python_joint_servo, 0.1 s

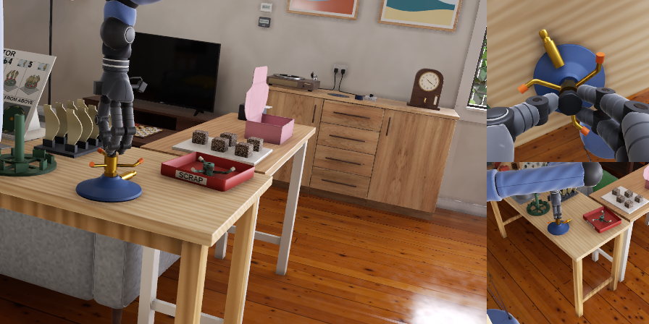R joints 62 97 -82 120 -71 -7 -68, 425 -664 121, 0 0 -100, -100 1 0, 21, tips 0 -22 176, 15 21 178, -15 21 177. Torso joints 800. Base. Camera -625 -103 431, 70 -67 -26, -66 -74 12
arm.servo_j([1.088, 1.691, -1.437, 2.086, -1.239, -0.129, -1.179])
arm.gripper.move(0.021)
arm.move_thumb(0.000, -0.022, 0.176)
arm.move_index(0.015, 0.021, 0.178)
arm.move_middle(-0.015, 0.021, 0.177)
torso.move(0.800)
base.move(0.000, 0.000, 0.000)

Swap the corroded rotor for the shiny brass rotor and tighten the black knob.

arm.servo_j([1.076, 1.691, -1.425, 2.082, -1.240, -0.126, -0.780])
arm.gripper.move(0.006)
arm.move_thumb(0.000, -0.013, 0.172)
arm.move_index(0.015, 0.012, 0.175)
arm.move_middle(-0.015, 0.014, 0.175)
